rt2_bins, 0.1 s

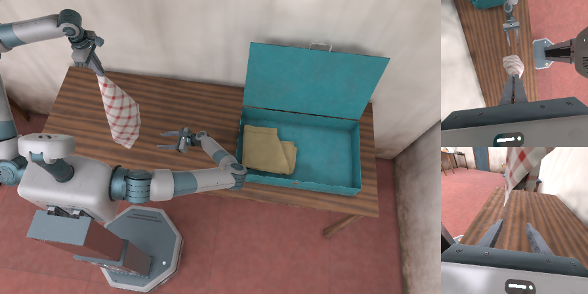R 483 -167 955, 4 92 -39, 100 -4 0, 67. L 497 4 1502, 0 -8 -100, -100 3 0, 4. Base. Camera -274 -590 2601, 42 5 -91, 14 -99 1

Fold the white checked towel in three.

0 124 133 128 126 128 127 122 128 128 128 128 128 128 242 128 128 128
